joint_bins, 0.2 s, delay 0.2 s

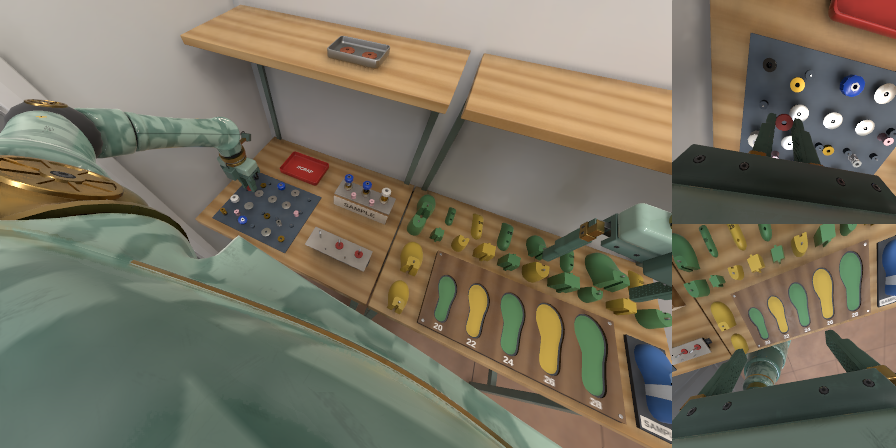R joints 98 55 -93 117 127 -108 96, 405 -242 292, 0 0 -100, 0 -100 0, 110. L joints 39 75 -67 80 100 -67 29, 356 549 46, 1 1 -100, 11 -99 -1, 23. Torso joints 434. Base. Head 32 59. Camera 94 37 631, 43 27 -86, 54 -84 0

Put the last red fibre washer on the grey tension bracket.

128 128 128 128 128 128 128 255 130 126 127 158 115 117 166 31 128 128 128 128 128 128
